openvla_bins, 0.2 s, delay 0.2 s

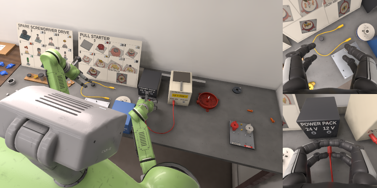R 47 39 1149, 25 -25 94, 96 22 -19, 0, tips 19 -5 129, 18 5 129, -18 11 131, -18 -12 130. L -339 -86 1130, 33 32 89, 69 56 -46, 75, tips 18 46 147, 18 -45 147, -18 -45 147, -18 45 147. Base. Camera 981, -2 -62 -79

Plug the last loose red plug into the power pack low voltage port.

128 127 128 128 128 128 0 128 128 128 128 128 128 128 128 128 128 128 128 128 128 128 128 128 128 154 128 128 128 128 128 128 128 128 128 128 128 128 128 128 128
